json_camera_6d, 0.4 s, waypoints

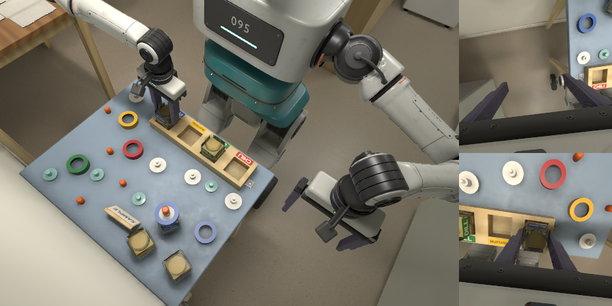R -188 -118 875, -9 46 88, -80 -56 21, 54. L 185 157 634, -9 46 88, -80 -56 22, 128. Base. Camera 800, 9 -46 -88
{"right": {"position": [-0.188, -0.118, 0.875], "rotation": [-0.595, 0.687, -0.418, -0.799, -0.562, 0.214], "gripper": 0.054}, "left": {"position": [0.185, 0.157, 0.634], "rotation": [-0.596, 0.685, -0.419, -0.798, -0.563, 0.215], "gripper": 0.128}, "base": [0.000, 0.000, 0.000]}

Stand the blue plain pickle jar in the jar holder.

{"right": {"position": [-0.188, -0.115, 0.880], "rotation": [-0.600, 0.684, -0.415, -0.796, -0.565, 0.218], "gripper": 0.045}, "left": {"position": [0.185, 0.157, 0.634], "rotation": [-0.592, 0.691, -0.415, -0.800, -0.564, 0.204], "gripper": 0.128}, "base": [0.000, 0.000, -0.001]}
